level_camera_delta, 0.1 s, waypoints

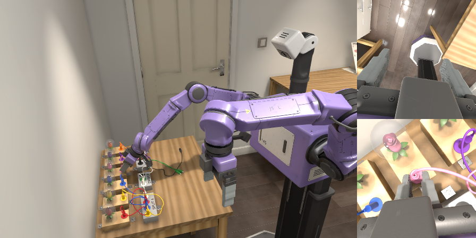R -322 832 1060, -58 81 12, 22 2 98, 21. L 77 500 534, 0 100 0, -36 0 93, 94. Base. Camera 882, -3 47 88, 100 6 0

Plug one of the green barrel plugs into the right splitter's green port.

R514475499 L500500500 B500500500
